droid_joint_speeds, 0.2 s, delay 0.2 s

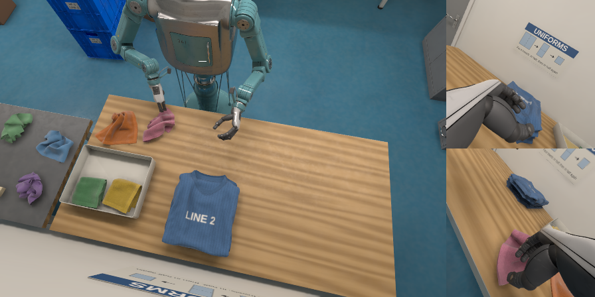R joints 12 38 -44 134 10 -78 38, 353 -135 843, 0 0 -100, 94 35 0, 33, tips 15 23 124, 21 70 125, 4 71 126. L joints 1 23 -3 122 22 -34 84, 522 212 996, 60 -76 -24, -78 -62 0, 33, tips 15 -23 124, 21 -70 125, 4 -71 125. Torso joints 326. Base. Camera 980 336 1982, -36 -8 -93, -20 98 -1

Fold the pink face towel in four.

[-0.06, 0.00, -0.02, -0.10, -0.06, 0.13, 0.00, 0.66, 0.000, 0.000, 0.000, 0.000, 0.000, 0.000, 0.000, 0.000, 0.000, 0.00, 0.00, 0.00, 0.00, 0.00, 0.00, 0.00, 0.62, 0.000, 0.000, 0.000, 0.000, 0.000, 0.000, 0.000, 0.000, 0.000, 0.000, 0.000, 0.000, 0.00]
